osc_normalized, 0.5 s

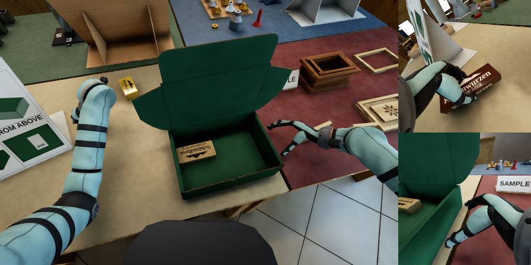R 432 -241 51, -17 75 -64, 97 23 0, 81, tips 13 -10 103, 17 89 104, 3 90 105. L 518 389 32, 30 8 -95, 23 -97 -1, 36, tips 12 -14 104, 18 -63 105, 4 -64 105. Base. Head 1 50. Camera 143 0 557, 52 1 -85, 2 -100 0

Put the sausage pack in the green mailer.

[-0.002, 0.001, 0.001, 0.000, 0.000, 0.000, -1.00, 0.000, 0.000, 0.000, 0.000, 0.000, 0.000, 0.000, 0.000, 0.000, -0.594, -0.312, 0.095, 0.094, -0.143, -0.364, 0.46, 0.000, 0.000, 0.000, 0.000, 0.000, 0.000, 0.000, 0.000, 0.000, 0.000, 0.000, 0.000, 0.000, 0.000]
